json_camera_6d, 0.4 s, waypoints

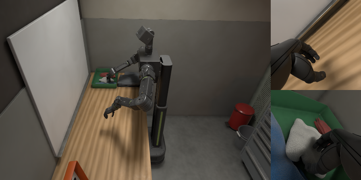R -323 -124 2199, -6 76 64, -51 -58 63, 39, tips 13 14 104, 18 65 105, 3 65 105, -10 66 102, -23 67 92. L -218 221 1538, -2 81 59, 100 0 3, 30, tips 13 -18 104, 17 -61 105, 3 -61 105, -11 -61 102, -23 -62 92. Base. Camera 1254, 2 -81 -59
{"right": {"position": [-0.323, -0.124, 2.199], "rotation": [-0.857, 0.289, -0.427, -0.512, -0.579, 0.635], "gripper": 0.039, "thumb": [0.013, 0.014, 0.104], "index": [0.018, 0.065, 0.105], "middle": [0.003, 0.065, 0.105], "ring": [-0.010, 0.066, 0.102], "little": [-0.023, 0.067, 0.092]}, "left": {"position": [-0.218, 0.221, 1.538], "rotation": [-0.029, -0.592, 0.805, 0.999, -0.004, 0.033], "gripper": 0.030, "thumb": [0.013, -0.018, 0.104], "index": [0.017, -0.061, 0.105], "middle": [0.003, -0.061, 0.105], "ring": [-0.011, -0.061, 0.102], "little": [-0.023, -0.062, 0.092]}, "base": [0.000, 0.000, 0.000]}

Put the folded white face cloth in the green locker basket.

{"right": {"position": [-0.324, -0.105, 2.211], "rotation": [-0.858, 0.288, -0.426, -0.509, -0.593, 0.624], "gripper": 0.039, "thumb": [0.013, 0.013, 0.104], "index": [0.018, 0.065, 0.105], "middle": [0.003, 0.065, 0.105], "ring": [-0.010, 0.065, 0.102], "little": [-0.023, 0.067, 0.092]}, "left": {"position": [-0.217, 0.221, 1.538], "rotation": [-0.029, -0.592, 0.805, 0.999, -0.004, 0.033], "gripper": 0.031, "thumb": [0.013, -0.018, 0.104], "index": [0.017, -0.061, 0.105], "middle": [0.003, -0.061, 0.105], "ring": [-0.011, -0.061, 0.102], "little": [-0.023, -0.062, 0.092]}, "base": [0.000, 0.000, 0.000]}
